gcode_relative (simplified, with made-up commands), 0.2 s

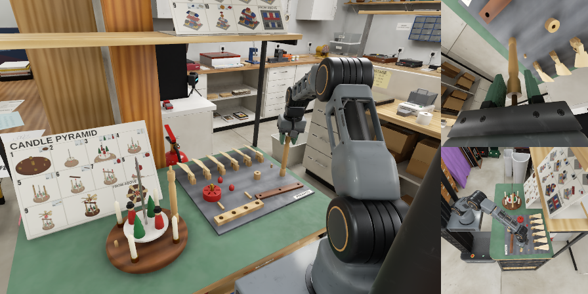R 572 -281 180, 15 -8 -98, 46 89 0, 36. Base. Camera -103 389 622, 78 -42 -47, -47 -88 2

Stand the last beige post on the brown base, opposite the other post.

G91 G1 X0.0 Y0.0 Z-0.4 A0.0 B0.0 C0.0 S12.7
